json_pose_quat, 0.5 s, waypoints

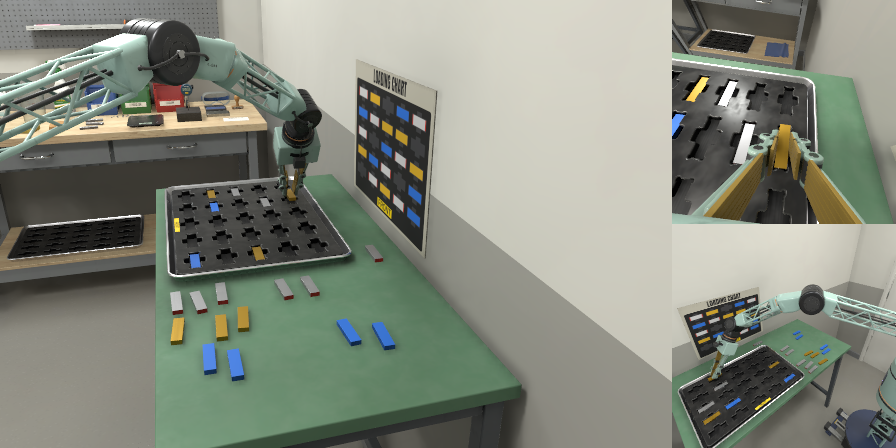R 865 851 58, 0 57 -82, 100 0 0, 21. Base. Camera 534 -812 651, 26 88 -39, 96 -28 0
{"arm": {"position": [0.865, 0.851, 0.058], "rotation": [0.210, -0.675, -0.675, -0.211], "gripper": 0.021}, "base": [0.000, 0.000, 0.000]}

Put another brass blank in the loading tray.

{"arm": {"position": [0.865, 0.851, 0.035], "rotation": [0.209, -0.677, -0.672, -0.214], "gripper": 0.010}}
